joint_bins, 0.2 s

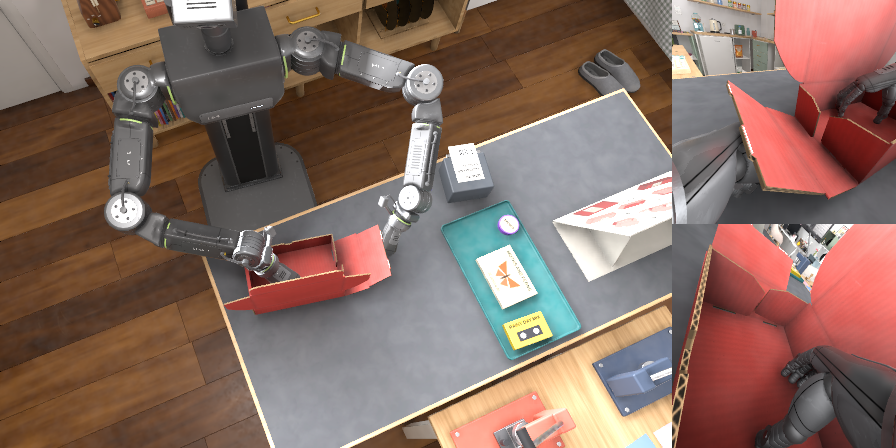R joints 77 24 -91 87 62 -49 28, 570 15 14, 1 0 -100, 73 68 0, 64, tips 12 0 105, 18 78 105, 3 77 105, -10 78 102, -23 78 91. L joints 79 64 -102 88 138 -32 -7, 534 233 17, -23 -67 -71, -97 23 9, 0, tips 27 -65 79, 24 -92 102, 4 -34 54, -8 -32 49, -19 -31 46. Torso joints 693. Base. Camera 961 -17 1440, -34 13 -93, 29 96 3

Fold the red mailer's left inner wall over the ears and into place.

128 128 128 128 128 128 128 156 128 136 128 128 124 128 128 126 128 128 128 128 128 127 129 139 129 124 138 118 130 145 0 128 127 128 128 128 128 128 128 128 128 128 128 128 128 128 128 128 128 128
